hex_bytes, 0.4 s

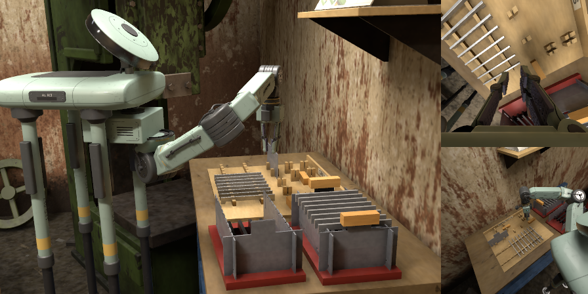R 160 424 1576, 0 100 0, 90 0 -44, 22. Base. Camera 630, -1 26 97, 100 3 0

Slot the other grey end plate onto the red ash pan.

C716948547F97F15BED10800800800
